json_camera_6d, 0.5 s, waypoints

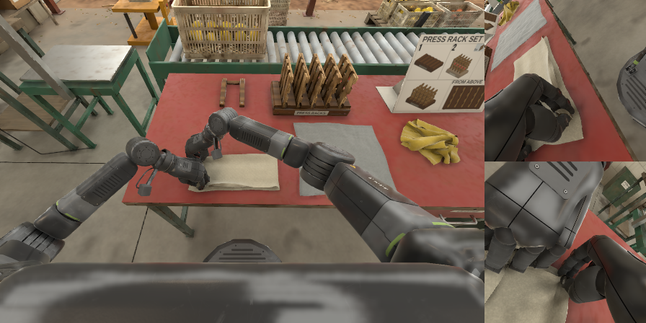R -158 -2 705, 0 53 85, -100 1 -1, 0, tips 11 48 120, 19 58 125, 5 58 125, -13 53 122, -27 55 109. L -158 86 649, 0 53 85, -100 2 -1, 0, tips 12 -48 120, 22 -56 125, 4 -58 125, -13 -52 122, -27 -54 109. Base. Head 0 57. Camera 1415, 0 -53 -85
{"right": {"position": [-0.158, -0.002, 0.705], "rotation": [0.015, 0.848, -0.530, -1.000, 0.012, -0.009], "gripper": 0.000, "thumb": [0.011, 0.048, 0.120], "index": [0.019, 0.058, 0.125], "middle": [0.005, 0.058, 0.125], "ring": [-0.013, 0.053, 0.122], "little": [-0.027, 0.055, 0.109]}, "left": {"position": [-0.158, 0.086, 0.649], "rotation": [0.022, 0.849, -0.528, -1.000, 0.021, -0.009], "gripper": 0.000, "thumb": [0.012, -0.048, 0.120], "index": [0.022, -0.056, 0.125], "middle": [0.004, -0.058, 0.125], "ring": [-0.013, -0.052, 0.122], "little": [-0.027, -0.054, 0.109]}, "base": [0.000, 0.000, 0.000], "head": [0.001, 1.002]}

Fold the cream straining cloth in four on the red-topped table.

{"right": {"position": [-0.142, -0.019, 0.681], "rotation": [0.010, 0.846, -0.534, -1.000, 0.011, -0.001], "gripper": 0.000, "thumb": [0.020, 0.079, 0.101], "index": [0.019, 0.034, 0.114], "middle": [0.005, 0.044, 0.119], "ring": [-0.013, 0.052, 0.122], "little": [-0.028, 0.053, 0.109]}, "left": {"position": [-0.143, 0.070, 0.624], "rotation": [0.025, 0.848, -0.530, -1.000, 0.021, -0.013], "gripper": 0.000, "thumb": [0.021, -0.078, 0.101], "index": [0.019, -0.033, 0.114], "middle": [0.005, -0.044, 0.119], "ring": [-0.013, -0.051, 0.121], "little": [-0.027, -0.053, 0.109]}, "base": [0.000, 0.000, 0.000], "head": [0.004, 1.001]}
